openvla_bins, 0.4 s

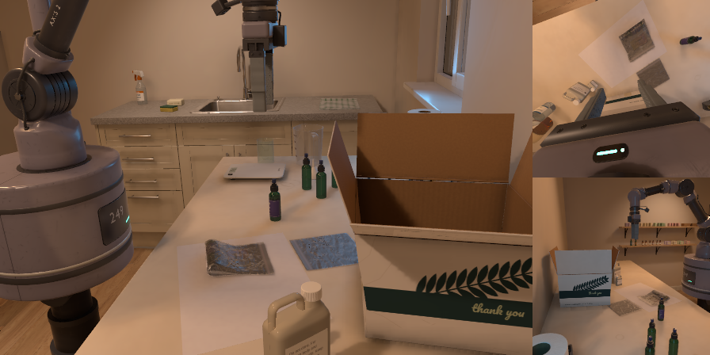R -5 -144 880, 3 95 32, 17 -32 93, 70. Camera 546, -5 -95 -32

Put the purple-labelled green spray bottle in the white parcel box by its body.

129 126 187 135 169 156 158
